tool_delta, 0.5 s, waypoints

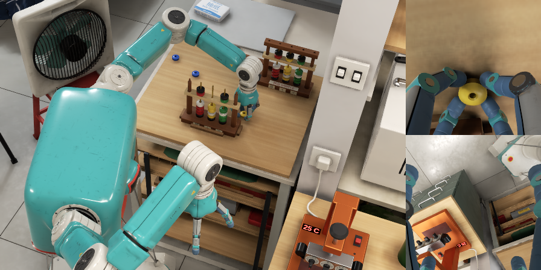R 18 1152 732, 0 100 0, 6 0 100, 126, tips 0 -73 123, 72 0 123, 0 72 123, -72 0 123. L 187 1573 1454, 0 100 1, 96 0 28, 25, tips 0 18 123, 19 0 124, 0 -21 123, -20 0 123. Base. Camera 2349, 2 76 65, 100 -3 0

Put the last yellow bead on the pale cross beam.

R500500500 L500499483500500500482t500494497i489500496m500509496r509500496 B500500500
